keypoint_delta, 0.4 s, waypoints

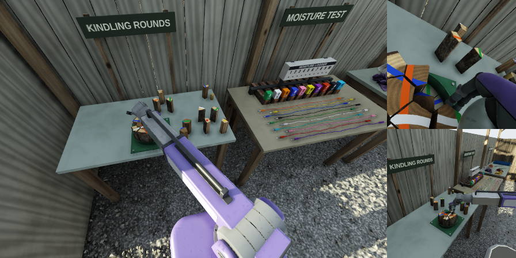R -259 744 664, -2 99 -10, 23 11 97, 37, tips 15 20 122, 24 72 123, 7 72 123, -8 29 64, -17 31 57. Base. Head -12 50. Camera 874, 0 77 64, 100 0 0

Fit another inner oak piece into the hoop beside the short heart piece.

R500503500503501515496498486t504537485i498480495m499480493r499500499l501500501 B500500500
